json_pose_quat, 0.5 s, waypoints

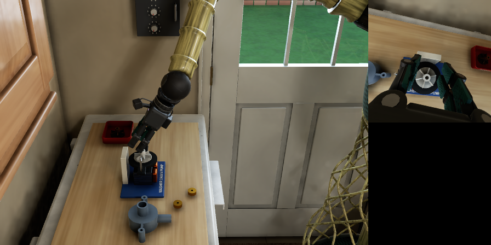R 892 -209 1023, 47 -23 -85, -44 -90 0, 48. Base. Camera 1138 869 1738, -30 -81 -51, -94 35 0
{"arm": {"position": [0.892, -0.209, 1.023], "rotation": [0.061, 0.937, -0.220, 0.264], "gripper": 0.048}, "base": [0.000, 0.000, 0.000]}

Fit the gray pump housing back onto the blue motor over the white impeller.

{"arm": {"position": [0.907, -0.119, 1.036], "rotation": [0.059, 0.935, -0.220, 0.273], "gripper": 0.112}}
